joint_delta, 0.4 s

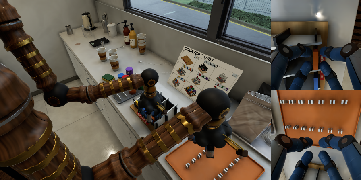R joints -27 -5 38 118 7 -100 -144, 549 -332 1056, 25 2 -97, -68 71 -16, 25, tips 0 -23 179, 22 0 178, 0 22 178, -23 0 178. L joints -87 9 62 94 -9 -97 68, 507 -19 939, 2 1 -100, -71 -70 -2, 29, tips 0 25 179, 24 0 179, 1 -24 179, -24 0 179. Torso joints 668. Base. Camera 174 -486 1641, 36 67 -65, 84 -54 -9

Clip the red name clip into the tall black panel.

R500500500500500500500499t500500500i500500500m500501500r500500500 L502500498517500483498502t500501500i501500500m500498500r499500500 B500500500
